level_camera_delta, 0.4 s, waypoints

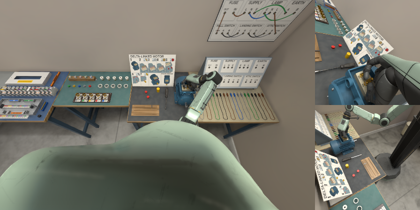R 247 724 560, -3 100 5, -54 -5 84, 0, tips 12 46 128, 35 65 130, 8 53 86, -14 49 78. Base. Camera 914, 0 88 48, 100 0 0

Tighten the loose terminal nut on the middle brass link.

R501501501500500500501t505504499i496495499m500500500r500500499 B500500500
